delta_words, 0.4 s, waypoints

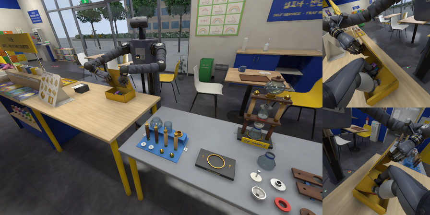R -540 440 1302, 19 91 37, 95 -7 -31, 0, tips 15 40 124, 20 52 126, 5 52 124, -13 47 121, -27 49 110. L -344 440 1204, 18 91 37, 81 7 -58, 0, tips 15 -39 123, 19 -52 125, 5 -50 124, -13 -47 122, -28 -50 110. Base. Camera 1394, -2 51 86, 100 4 0

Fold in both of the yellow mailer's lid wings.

R left 17 down 41 near 27 tipaway 16 cw 4 tipright 5t504531484i499479490m500492496r501496498l500500500 L left 11 down 41 near 29 tipaway 13 ccw 4 tipright 10t502472486i500516493m500509495r500499500l501500500 B500500500
